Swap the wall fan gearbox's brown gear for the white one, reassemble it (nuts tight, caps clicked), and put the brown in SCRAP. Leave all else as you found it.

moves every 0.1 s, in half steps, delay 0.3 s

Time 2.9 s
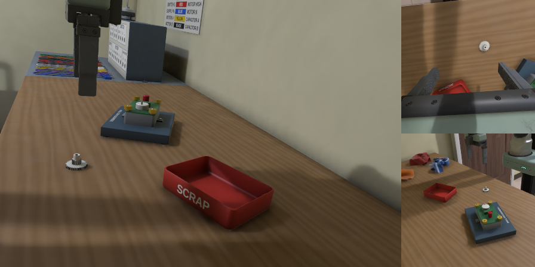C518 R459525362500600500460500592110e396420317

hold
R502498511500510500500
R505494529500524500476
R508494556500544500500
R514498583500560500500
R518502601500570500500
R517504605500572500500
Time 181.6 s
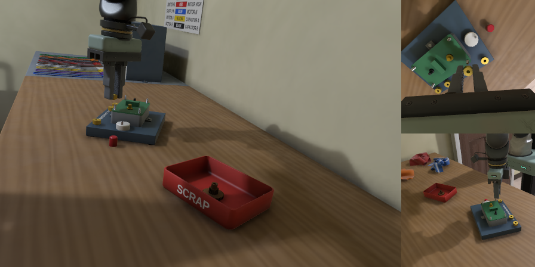C518 R456544423500600500457500410016e424449346

R500502500500416500500
R500502500500452500500
hold
R500500500500498500500
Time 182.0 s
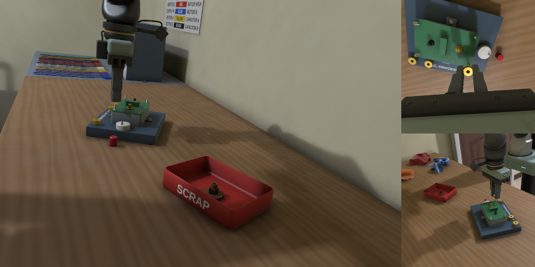C518 R457544422500600500539500408016e430452343

hold
hold
R500502500
R500506500
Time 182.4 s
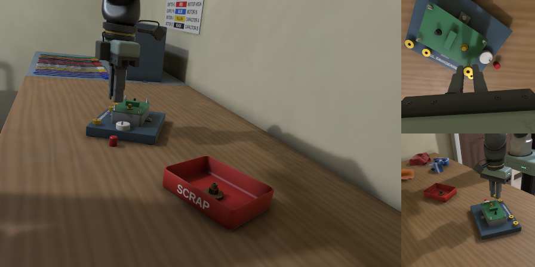C518 R457544422500600500558500418016e431453342

R500508500
R500510500
R500512500
R500512500
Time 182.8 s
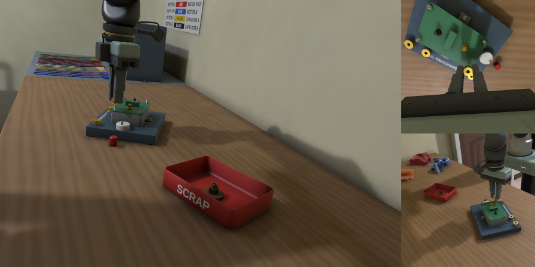C518 R457545422500600500558500418016e432454342

R500510500
R500510500
hold
hold
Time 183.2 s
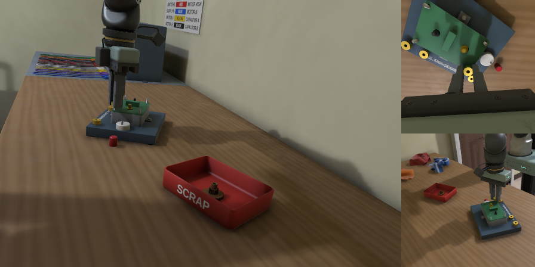C518 R457548422500600500558500418016e432455342

R500502500500548500500
R500502500500598500500
R499502502498614499500
R499502502498616499500
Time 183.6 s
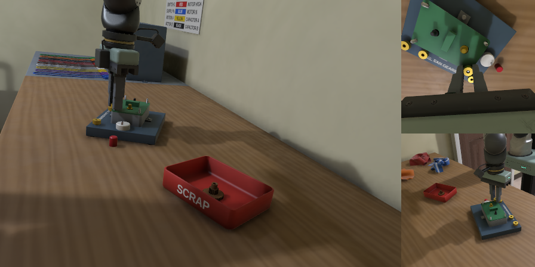C518 R457549422499600500553500415016e432455343

R499502502500616500500
R499502502500614500500
R499502502500616500500
R501502503500616500500
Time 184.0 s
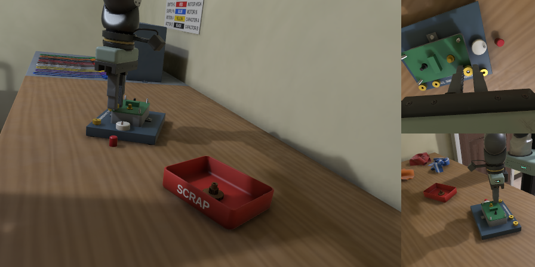C518 R457549422500600500468500405016e427452346

R501502503498614499500
R501502503500616500500
R501502503500616500500
R501502503500616500500
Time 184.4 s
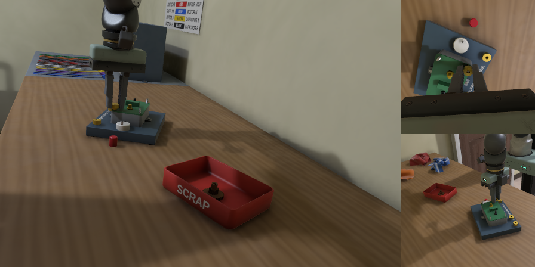C518 R457549422500600500406500465016e420449350

R501502503500616500500
R501502503500614500500
R501502503500614500500
R501502503498616499500
